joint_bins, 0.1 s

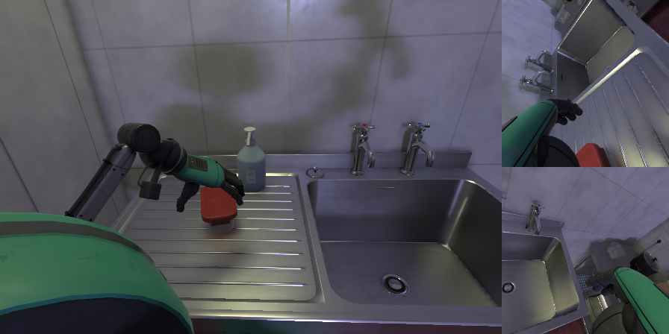R joints 122 1 -83 47 -100 90 -135, 589 28 445, 0 0 -100, 100 0 0, 96, tips 15 -12 123, 21 106 124, 4 106 125, -13 107 122, -28 104 102. L joints -21 44 56 121 72 -88 -44, 337 505 155, 15 26 -95, -86 51 0, 96, tips 15 19 120, 21 -112 120, 4 -113 122, -12 -113 118, -28 -109 99. Torso joints 319. Camera 86 68 508, 58 67 -47, 74 -67 -4

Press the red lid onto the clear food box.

128 128 128 128 128 128 128 255 128 128 128 128 128 128 128 128 128 128 128 128 128 128 128 127 127 129 130 128 127 129 255 128 128 128 128 128 128 128 128 128 128 128 128 128 128 128 128
